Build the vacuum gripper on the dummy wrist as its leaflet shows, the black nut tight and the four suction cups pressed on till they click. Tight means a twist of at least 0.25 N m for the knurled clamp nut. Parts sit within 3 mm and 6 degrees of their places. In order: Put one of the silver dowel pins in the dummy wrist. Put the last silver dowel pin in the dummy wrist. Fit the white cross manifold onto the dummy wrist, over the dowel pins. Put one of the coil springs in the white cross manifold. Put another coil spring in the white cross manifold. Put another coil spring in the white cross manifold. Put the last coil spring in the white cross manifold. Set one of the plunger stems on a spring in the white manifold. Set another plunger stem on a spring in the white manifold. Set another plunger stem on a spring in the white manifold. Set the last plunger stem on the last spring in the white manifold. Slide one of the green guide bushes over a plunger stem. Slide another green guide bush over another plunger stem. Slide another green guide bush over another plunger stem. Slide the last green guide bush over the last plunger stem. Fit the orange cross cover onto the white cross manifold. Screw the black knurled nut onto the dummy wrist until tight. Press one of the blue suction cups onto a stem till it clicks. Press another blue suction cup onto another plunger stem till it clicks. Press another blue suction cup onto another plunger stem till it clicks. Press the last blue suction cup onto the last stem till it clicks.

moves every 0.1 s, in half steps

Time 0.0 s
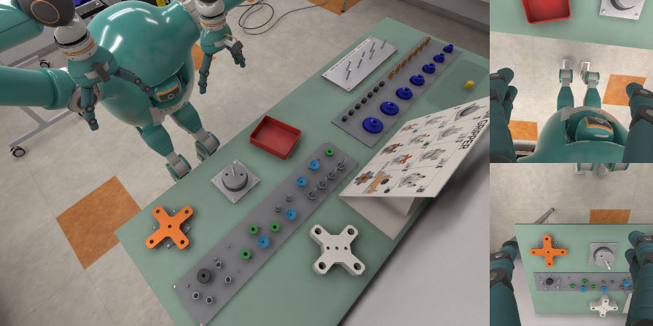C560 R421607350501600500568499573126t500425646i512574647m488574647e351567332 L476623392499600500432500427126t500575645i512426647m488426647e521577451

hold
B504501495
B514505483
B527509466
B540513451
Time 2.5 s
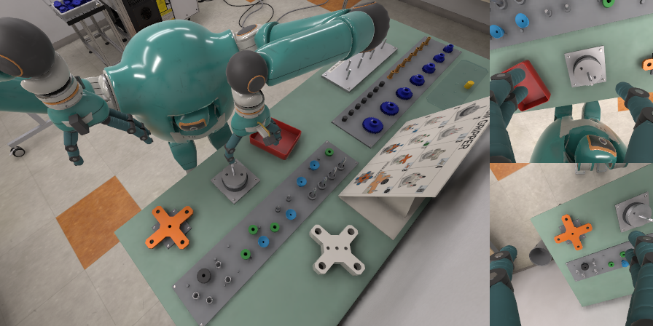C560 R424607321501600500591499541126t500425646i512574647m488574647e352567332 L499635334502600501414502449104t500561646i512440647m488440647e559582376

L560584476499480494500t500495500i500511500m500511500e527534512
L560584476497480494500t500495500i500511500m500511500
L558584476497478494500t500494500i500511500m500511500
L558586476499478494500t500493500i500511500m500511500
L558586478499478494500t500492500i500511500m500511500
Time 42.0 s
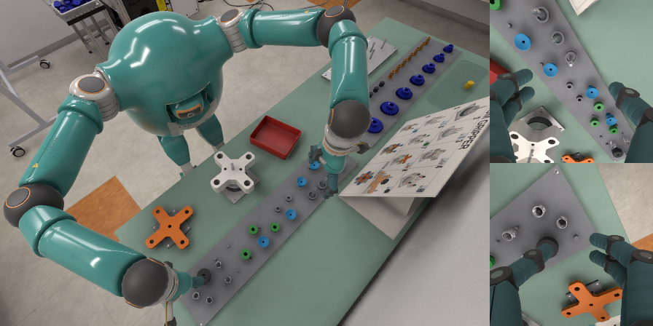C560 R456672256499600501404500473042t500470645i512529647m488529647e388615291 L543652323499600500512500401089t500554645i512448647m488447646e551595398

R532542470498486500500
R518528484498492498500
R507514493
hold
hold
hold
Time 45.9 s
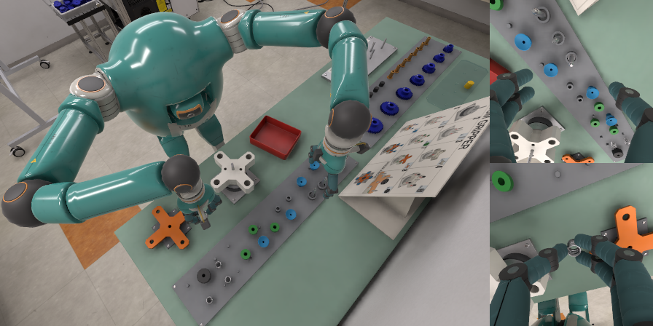C560 R465662306500600499412500452007t500488645i512512646m488512646e391611292 L543652323499600500513500401089t500554645i512448647m488447646e551596398

R513482607502490500500
R513486607502490502500
R513482607500490500500
R513484609500492500500
R512488605502492500500
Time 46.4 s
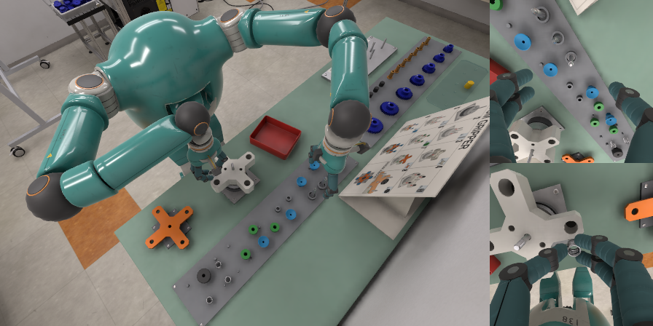C560 R469658335500600499417500445007t500488645i512512646m488512646e405608294 L543652323499600500512500401089t500554645i512448647m488447646e551595398

R512496599502490500500
R512506588502492500500e566488521
R508516560502494500500e546496517
R504522531
R501514510
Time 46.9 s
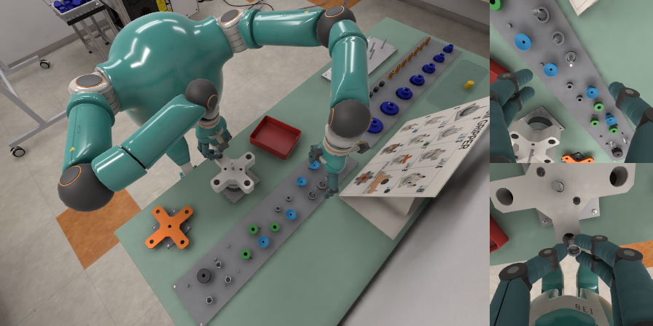C560 R471661352500600500420500440007t500488645i512512646m488512646e419607298 L543652323499600500513500401089t500554645i512448647m488447646e551595398

R500506502
hold
hold
R500500500
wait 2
R502502500
R506504501500498502500
R508504501499500504500
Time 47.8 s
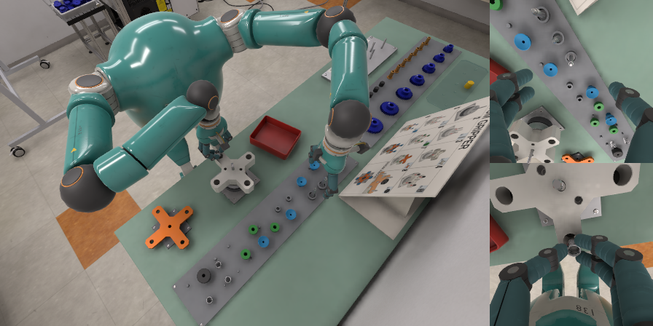C560 R471662352500600500420500440007t500488645i512512646m488512646e420607298 L543652323499600500512500401089t500554645i512448647m488447646e551595398

R508504501499500504500
R504506501
R502508500
R500508500
R500508500
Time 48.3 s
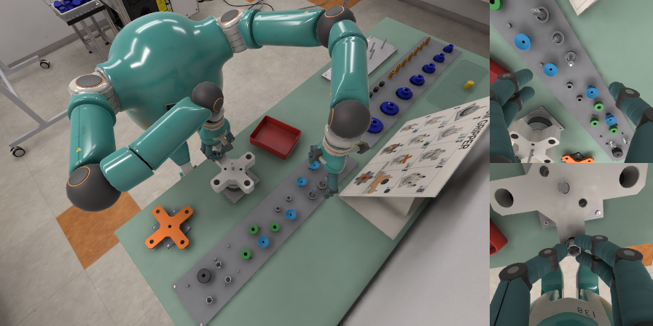C560 R472663352498600500420498440007t500488645i512512646m488512646e421608298 L543652323499600500512500401089t500554645i512448647m488447646e551595398

R500506500
hold
hold
Rt500504499i500497499m500496499
R500498500t500501500i500499500m500499500
Rt500499500i500501500m500501500
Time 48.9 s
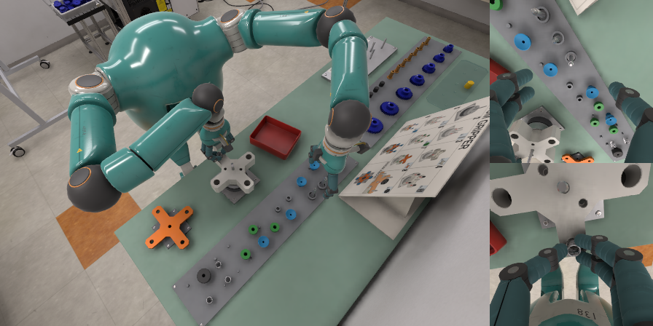C560 R472664352498600500420498440007t500488645i512512646m488512646e421609298 L543652323499600500512500401089t500554645i512448647m488447646e551595398

Rt500498500i500502500m500502500
Rt500497500i500504500m500504500
Rt500496500i500505500m500505500
Rt500488500i500512500m500512500
R500498500t500486500i500514500m500513500
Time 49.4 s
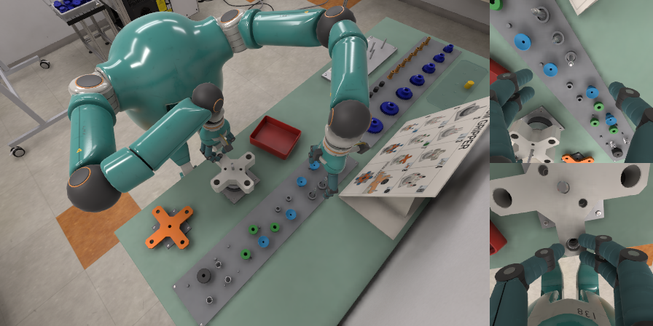C560 R472664352498600500420498440019t500482645i512518646m488518647e421609298 L543652323499600500512500401089t500554645i512448647m488447646e551595398

R500486500500502500500
R500472498500506500500
R500458488500516500500
R499450476500528500500t500499500
R500458456500534500500
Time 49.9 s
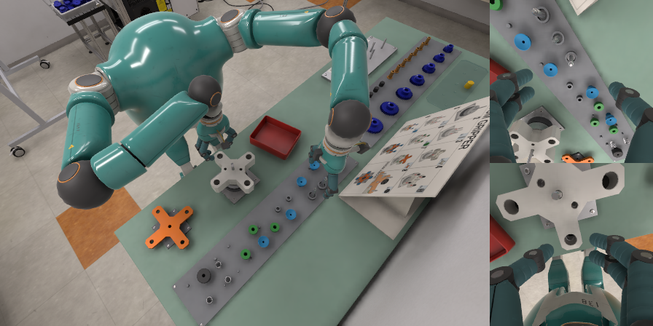C560 R472655350498600500414499450041t500470645i512529646m488529647e419604298 L543652323499600500513500401089t500554645i512448647m488447646e551595398

R501476437500536500500
R500494427498538500500
R500508425498538500500
R500516425500538500500
R500520427500536500500
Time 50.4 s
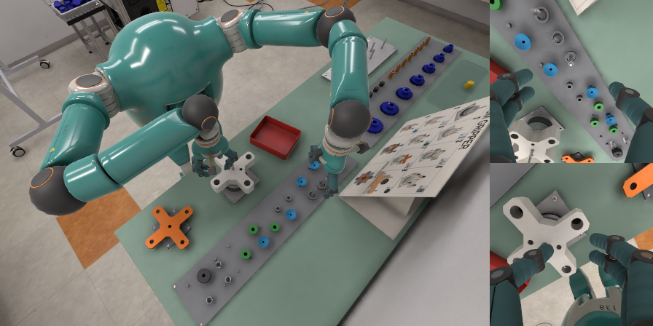C560 R473654331499600501402499483041t500470645i512529646m488529647e408604295 L543652323499600500513500401089t500554645i512448647m488447646e551595398

R500522427498536498500
R500522427498538498500
R500520427500538500500e473508494
R502520428500536500500e482502498
R502520428498536500500
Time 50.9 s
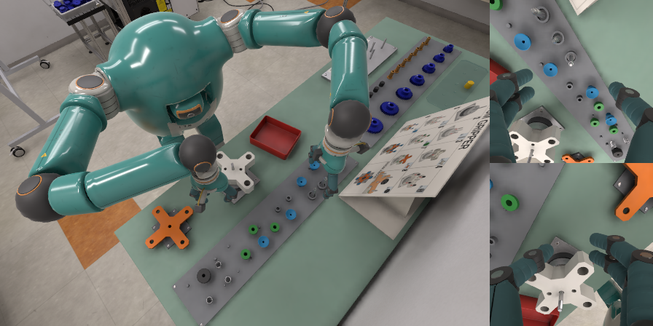C560 R473660311499600501402499517041t500470645i512529646m488529647e400607293 L543652323499600500512500401089t500554645i512448647m488447646e551595398

R500522427498538500500
R500524427498538500500
R500522427498538498500
R502520430498536498500
R500524429500536500500
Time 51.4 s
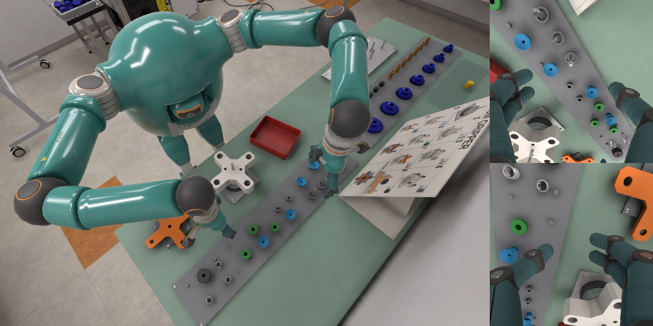C560 R473666291500600500414500551041t500470645i512529646m488529647e397610292 L543652323499600500513500401089t500554645i512448647m488447646e551595398

R502526430500536500500
R501530432498538500500
R500534441498536500500
R501536452498530500500
R500532468498522500500
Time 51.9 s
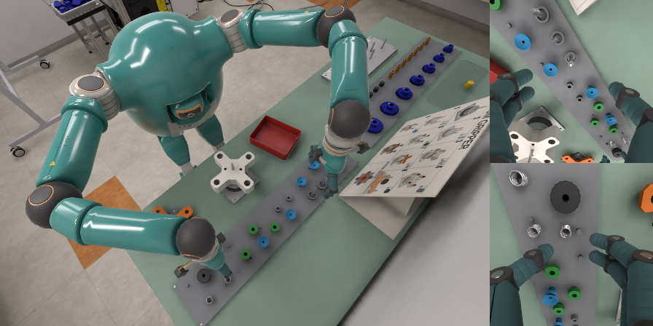C560 R473674274500600500435500576041t500470645i512529646m488529647e400615292 L543652323499600500512500401089t500554645i512448647m488447646e551595398

R500524486498514500500
R501512496
R500504500500502500500
hold
hold
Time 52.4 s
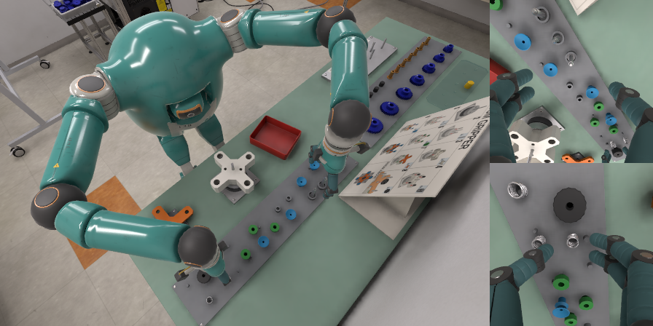C560 R473678273500600500440500580041t500470645i512529646m488529647e400617292 L543652323499600500512500401089t500554645i512448647m488447646e551595398

R500498500
hold
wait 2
R500508500t500505500i500495500m500495500
R500516500
R500522500t500505500m500495500
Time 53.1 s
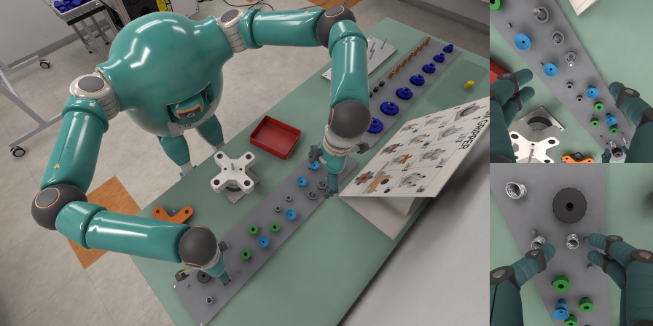C560 R473679272500600500440500580035t500473645i512526646m488526647e400617292 L543652323499600500512500401089t500554645i512448647m488447646e551595398

R500522500t500505500i500495500m500495500
R500518500t500505500i500495500m500495500
R500510500t500505500m500495500
Rt500505500i500495500m500495500
Rt500505500i500495500m500495500
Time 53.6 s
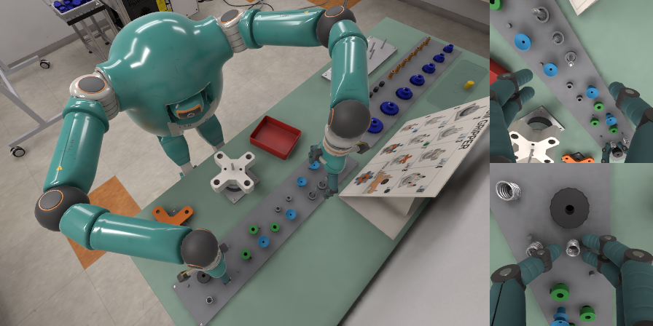C560 R473683272500600500440500580022t500480645i512520646m488519647e400619292 L543652323499600500512500401089t500554645i512448647m488447646e551595398

Rt500505500m500495500
Rt500505500i500495500m500495500
Rt500505500i500495500m500495500
Rt500505500i500495500m500495500
Rt500505500i500495500m500495500
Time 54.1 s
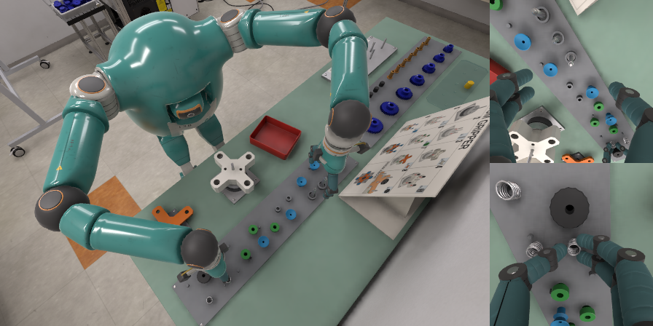C560 R473683272500600500440500580009t500487646i512514647m488513647e400619292 L543652323499600500513500401089t500554645i512448647m488447646e551595398

Rt500501500i500499500m500499500
Rt500504498i500498499m500497498
Rt500507496i500495497m500495497
R500500500i500495498
R499490504i500495498m500494498
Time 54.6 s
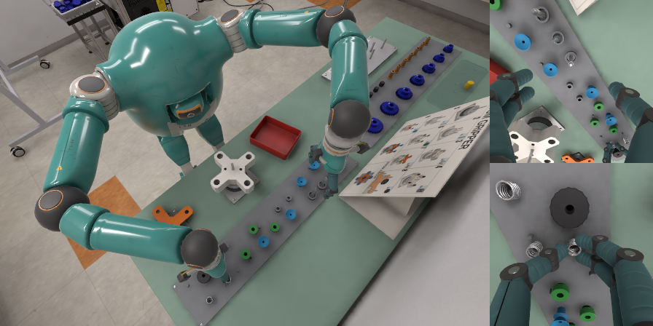C560 R473683272500600500440500580007t500488645i512512646m488512646e400619292 L543652323499600500513500401089t500554645i512448647m488447646e551595398

R503476510t500506498
R510466530500498500500
R515460555
R519458577502496500500
R524458590502496500500
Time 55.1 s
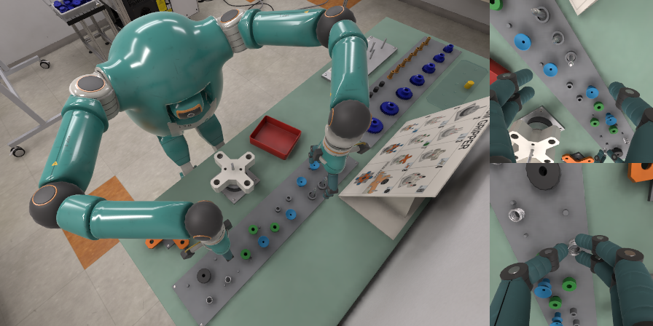C560 R476673286500600500438500579007t500488645i512513646m488512647e401615292 L543652323499600500513500401089t500554645i512448647m488447646e551595398

R527460595500496500500e521470507
R527460597500496500500e531472508
R527460599502496500500e535478509
R527462599502496500500e543480512
R529458597500496500500
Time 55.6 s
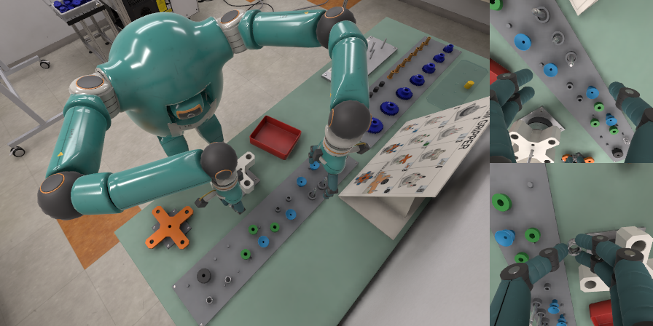C560 R484662313501600500435501576007t500488645i512513646m488512647e409608294 L543652323499600500513500401089t500554645i512448647m488447646e551596398

R527460597500496500500
R525464596502494500500
R527462597502494500500
R529470599
R529484599500496500500
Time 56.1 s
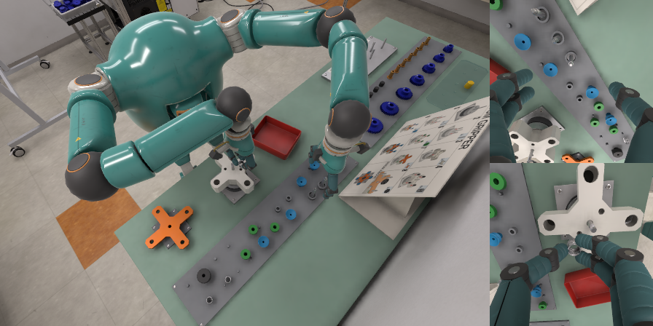C560 R491653339500600500432501574007t500488645i512513646m488512647e424602301 L543652323499600500512500401089t500554645i512448647m488447646e551595398

R523512584
R517538565502496500500
R509546536
R504536513
R502520500
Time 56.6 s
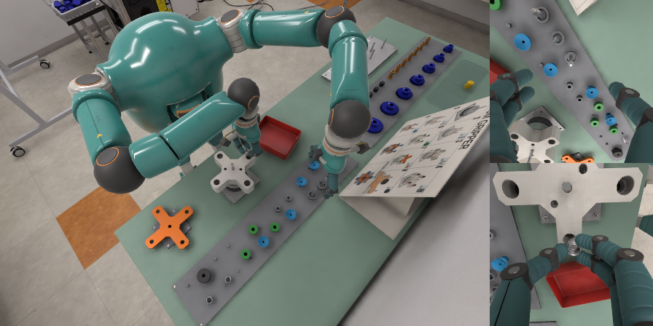C560 R494661351500600500431500572007t500488645i512513646m488512647e434604306 L543652323499600500512500401089t500554645i512448647m488447646e551595398

hold
R500500500
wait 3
R500502498
R503504496
R505506495
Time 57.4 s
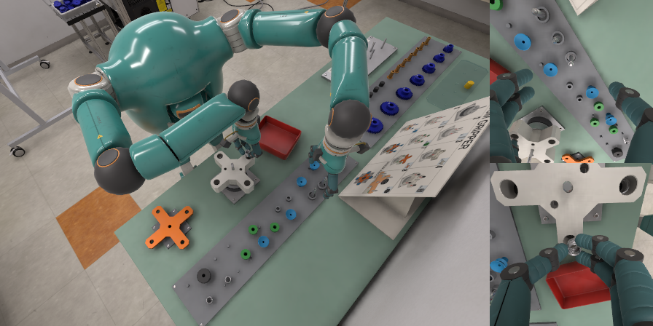C560 R495662351500600500431500572007t500488645i512513646m488512647e434605306 L543652323499600500513500401089t500554645i512448647m488447646e551595398

R505506495500498502500
R503506496
R500506500
R500508500
R500508500
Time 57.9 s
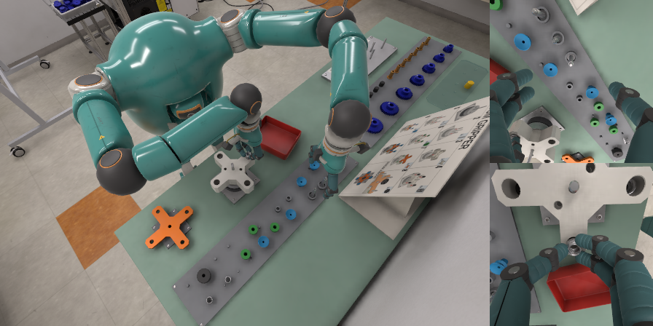C560 R495663350499600500430499571007t500488645i512513646m488512647e435606306 L543652323499600500513500401089t500554645i512448647m488447646e551595398

R500506500
R500504502
hold
R500500500
hold
Rt500503499i500497499m500497499 L500508500502502498500t500492500i500508500m500509500
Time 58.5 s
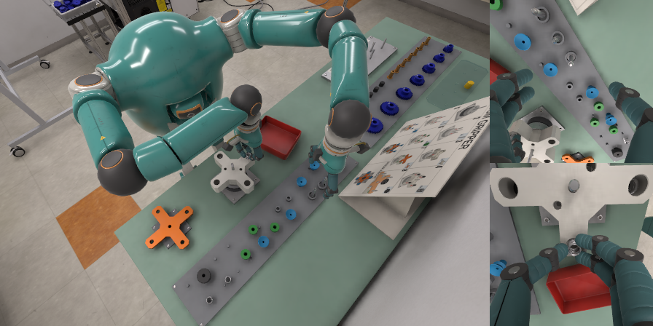C560 R495664350499600500430499571007t500488645i512513646m488512647e435607306 L543652323499600500513500401089t500554645i512448647m488447646e551595398

R500498500t500501500i500499500m500499500 L498522500505504497500t500488500i500512500m500512500
Rt500498500i500502500m500502500 L494542501509506493500i500512500m500512500
Rt500497500i500503500m500503500 L492560501514510490500t500493500i500512500m500512500
Rt500496500i500504500m500504500 L494560501516510490500t500496500i500512500m500512500
Rt500492500i500508500m500508500 L498544500511506491500t500496500i500510500m500510500
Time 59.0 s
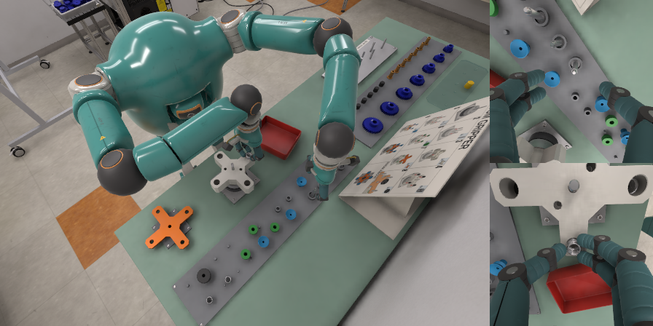C560 R495664350499600500430499571013t500485646i512515646m488515647e435607306 L542664324506599510506509401061t500542645i512463647m488463647e549600393

Rt500485500i500515500m500515500 L498528500507504495500t500491500i500505500m500505500
Ri500512500m500513500 Lt500497500
R500492500 Lt500486498i500510498m500510498
R500478500 Lt500495500i500502500m500502500
R497462490502502500500 Lt500489498i500508498m500508498
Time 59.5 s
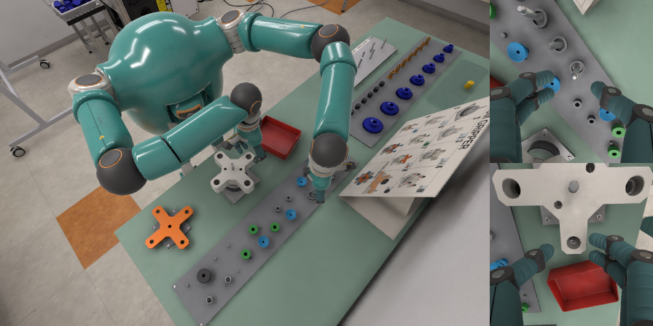C560 R495662350499600500430499571041t500470646i512528647m488529647e435606306 L541667324508599513505512401039t500530644i512473646m488473646e548601391

R496446473 Lt500501501i500497501m500497501
R491450448500502500500
R486476423
R483500407500502500500
R482518400500504500500e447508472
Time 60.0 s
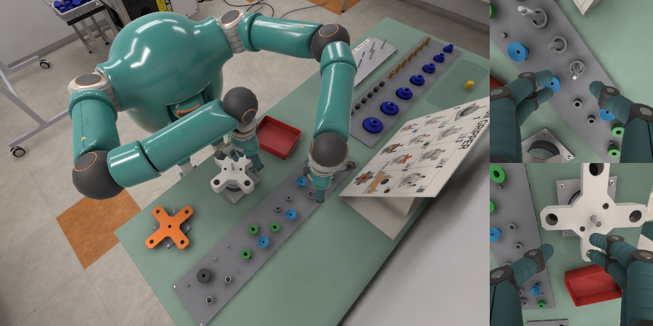C560 R493653334499600501431499573042t500470646i512529647m488529647e425603301 L541667324508599512505512401042t500530645i512471647m488471647e548601391

R483526405e453510477 Li500499500
R485528407498502500500e458518480
R483530405498502500500
R483530405500504500500
R483532405500504500500
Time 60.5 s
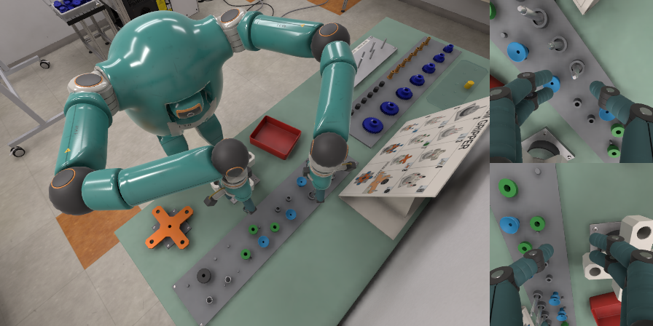C560 R488661308499600501433499575042t500470646i512529647m488529647e414608296 L541667324508599512505512401043t500530645i512470647m488471647e548601391

R483530405
R483530407498502500500
R483530407
R485530407498502498500
R485530407498504498500
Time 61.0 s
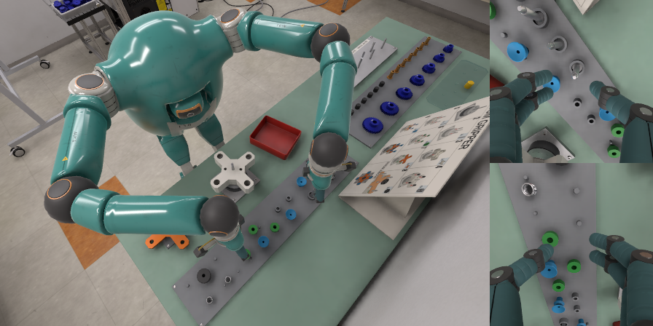C560 R483669282500600501435499576042t500470646i512529647m488529647e409613294 L541667324508599512505512401043t500530645i512470647m488471647e548601391

R484532411
R487532421
R490530440500502500500
R493524461
R497518481
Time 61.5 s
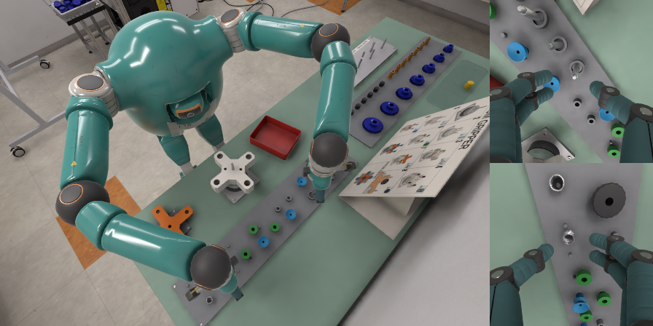C560 R480677264500600502437499577042t500470646i512529647m488529647e411618294 L541667324508599512505512401043t500530645i512470647m488471647e548601391

R499508494
R500502498498500500500
hold
hold
hold
R500504502t500505500i500495500m500494500
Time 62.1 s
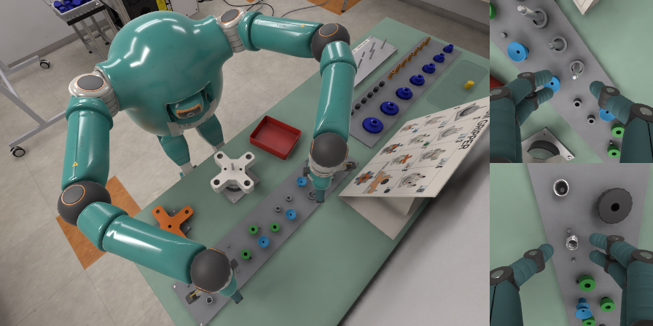C560 R480679263500600501437500577042t500470646i512529647m488529647e411618294 L541667324508599512505512401043t500530645i512470647m488471647e548601391

R502512502
R502518500t500505500i500495500
R502518500498500500500t500505500i500495500m500494500
R500514502t500505500i500495500m500494500
R500508502t500505500i500495500m500494500
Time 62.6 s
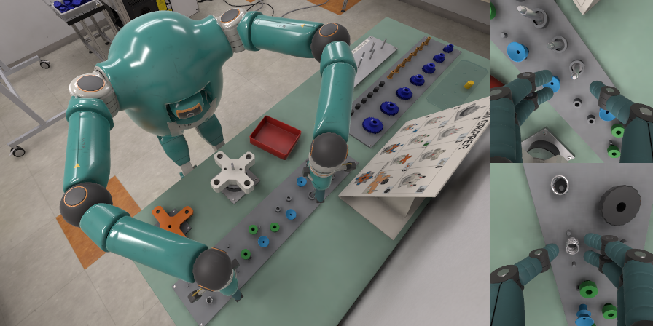C560 R480682263500600500437500577027t500477646i512522647m488521647e411620294 L541667324508599512505512401043t500530645i512470647m488471647e548601391

R500504500t500505500i500495500m500494500
Rt500505500i500495500m500494500
Rt500505500i500495500m500494500
Rt500505500i500495500m500494500
Rt500505500i500495500m500494500
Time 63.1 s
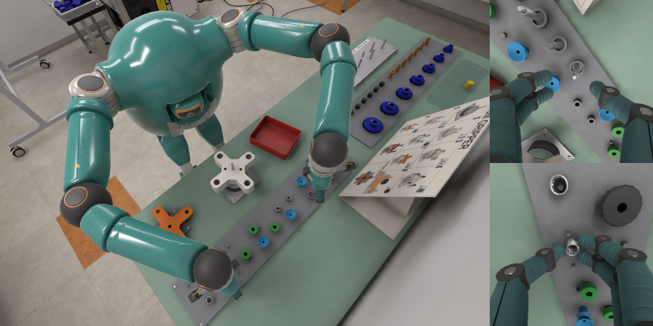C560 R480683263500600500437500577012t500485646i512515647m488513647e411620294 L541667324508599512505512401043t500530645i512470647m488471647e548601391

Rt500505500i500495500m500494500
Rt500501500i500495500m500499500
Rt500503498i500498499m500497498
Rt500507497i500496498m500495497
Rt500507497
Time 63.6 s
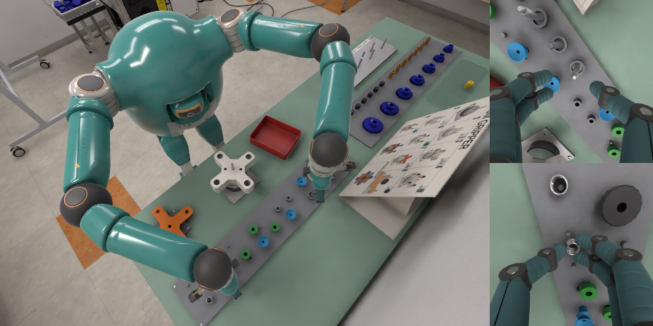C560 R480683263500600500437500577007t500487645i512513647m488510647e411620294 L541667324508599512505512401043t500530645i512470647m488471647e548601391

R500498500t500505498m500497499
R500488500
R501474504502500500500
R507462525t500505498i500495498
R511454550500498500500
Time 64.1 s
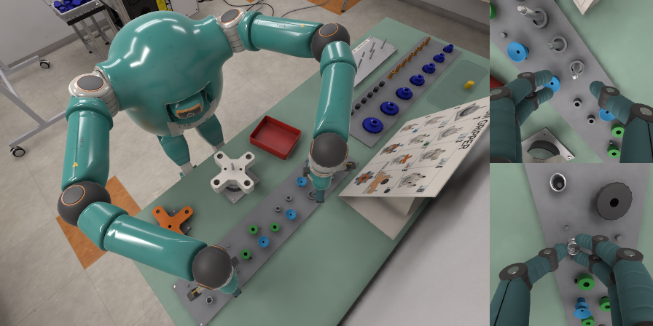C560 R481678265500600500437500577007t500487645i512513647m488510647e411618294 L541667324508599512505512401043t500530645i512470647m488471647e548601391

R517454577500496500500
R519462594
R522468602500496502500
R522472602
R524472606502496500500i500496498e519480507
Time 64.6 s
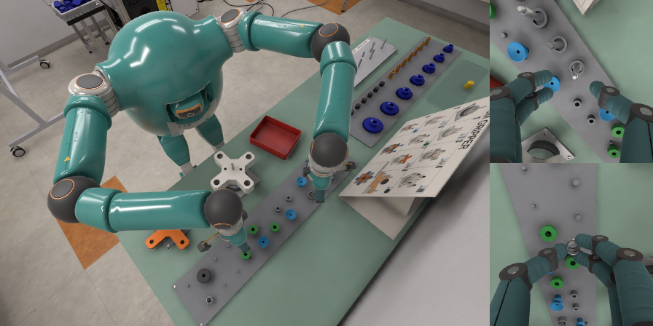C560 R486668290500600499434500575006t500487645i512513647m488510647e411612294 L541667324508599512505512401043t500530645i512470647m488471647e548601391

R522474604502496500500e525478510
R522474604502496500500e533480513
R524472602502496500500i500495498
R523482598502496500500
R520486588
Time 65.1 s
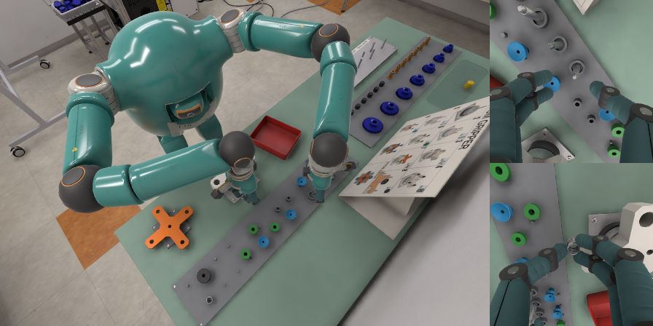C560 R492661318500600500431500573006t500487645i512513646m488510647e420607298 L541667324508599512505512401043t500530645i512470647m488471647e548601391

R513496562500498500500
R509504540
R504506517
R501502504502500500500
hold
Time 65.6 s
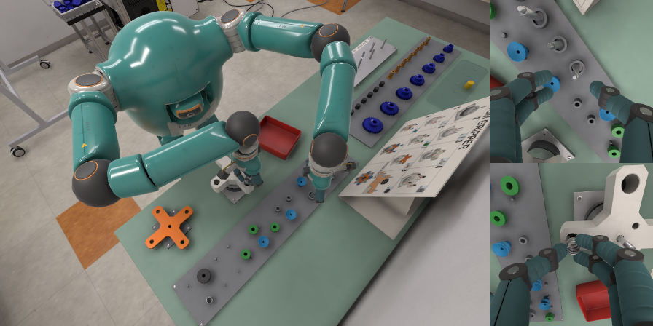C560 R494661328500600500431500572006t500487645i512513646m488510647e424607300 L541667324508599512505512401043t500530645i512470647m488471647e548601391

hold
hold
R500502498
R500506498
R500508500500500502500
R500508500
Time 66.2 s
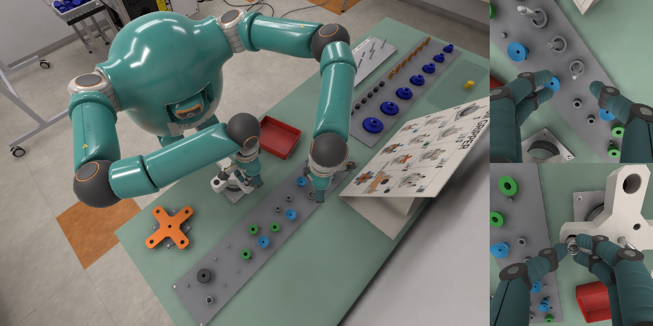C560 R494662328499600500431499572006t500487645i512513646m488510647e425607300 L541667324508599512505512401043t500530645i512470647m488471647e548601391

R500508500
R500510500
R500508500
R500504500
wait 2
Rt500502499i500497499m500498499
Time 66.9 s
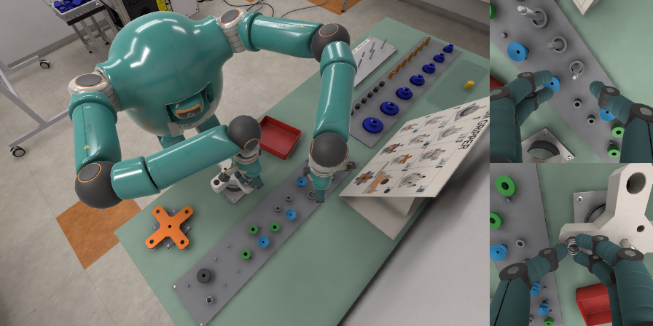C560 R494664328499600500431499572006t500487645i512513646m488510647e425608300 L541667324508599512505512401043t500530645i512470647m488471647e548601391

R500498500t500499500i500499500m500499500
Rt500498500i500502500m500502500
Rt500498500i500503500m500503500
Rt500497500i500505500m500505500
Rt500492500i500508500m500511500
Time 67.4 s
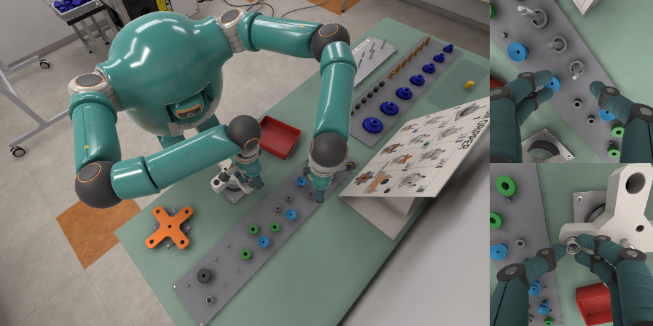C560 R494664328499600500431499572011t500485645i512515646m488511646e425608300 L541667324508599512505512401043t500530645i512470647m488471647e548601391

Rt500485500i500515500m500517500
R500498500i500512500
R499488496i500508500
R496478485500498500500t500497500
R486484456500494500500
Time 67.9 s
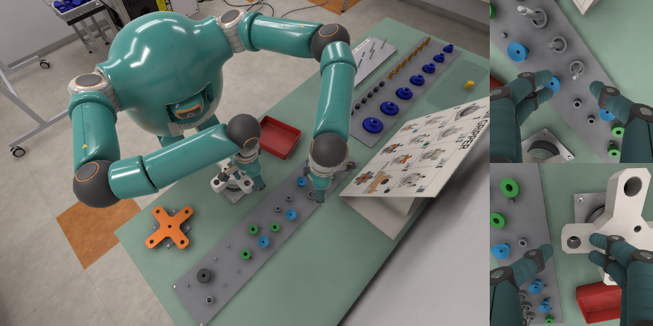C560 R494662327499600500431499572041t500470645i512529647m488528647e424607300 L541667324508599512505512401043t500530645i512470647m488471647e548601391

R474498426500490500500
R468512409500488500500
R467518403500486500500
R465520400500486500500
R465522400500488498500
